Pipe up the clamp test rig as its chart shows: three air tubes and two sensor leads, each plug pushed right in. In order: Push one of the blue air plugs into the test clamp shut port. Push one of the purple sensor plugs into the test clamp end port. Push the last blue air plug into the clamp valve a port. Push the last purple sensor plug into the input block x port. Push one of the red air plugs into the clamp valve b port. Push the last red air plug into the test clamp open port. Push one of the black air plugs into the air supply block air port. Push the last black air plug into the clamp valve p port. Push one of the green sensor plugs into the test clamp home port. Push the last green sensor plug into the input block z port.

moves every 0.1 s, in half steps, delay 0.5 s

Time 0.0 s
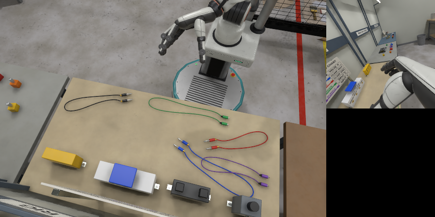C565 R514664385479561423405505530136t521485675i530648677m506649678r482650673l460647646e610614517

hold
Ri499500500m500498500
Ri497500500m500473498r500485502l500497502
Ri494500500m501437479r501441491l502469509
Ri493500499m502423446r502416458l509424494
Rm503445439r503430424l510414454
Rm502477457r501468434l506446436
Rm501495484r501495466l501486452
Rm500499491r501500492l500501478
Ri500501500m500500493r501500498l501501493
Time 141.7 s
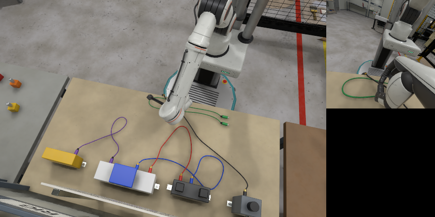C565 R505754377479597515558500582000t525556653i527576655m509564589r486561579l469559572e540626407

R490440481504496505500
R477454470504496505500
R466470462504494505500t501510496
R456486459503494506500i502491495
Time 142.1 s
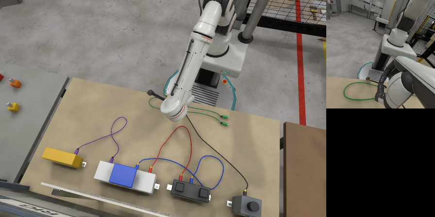C565 R506740375477596515556500583000t525557654i527575656m509564588r486561579l469559572e544621412

R453496455503494506500
R453502455503492506500t501510495
R452504454503492506500
R452502457503492508500
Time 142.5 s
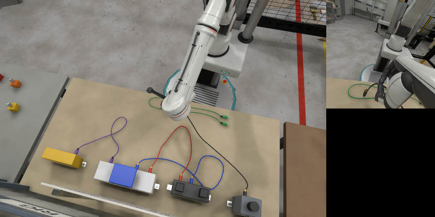C565 R503727370474595515553500585000t525557654i527575656m509564588r486561579l469559572e545620413

R452502457501494507500
R460502463499494506500
R467502472500494504500
R483500484500496504500
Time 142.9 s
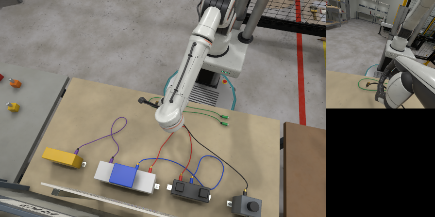C565 R493725361471594517548499587000t525557654i527575656m509564588r486561579l469559572e541627405

R494500495
Rt501508496i501492496
Rt500505498i500495498
Rt500504498i500496498
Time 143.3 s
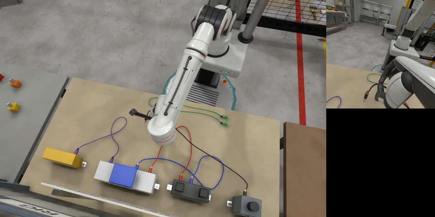C565 R483726351467593517545499589000t525557654i527575656m509564588r486561579l469559572e537637397

Ri501496498
hold
hold
hold
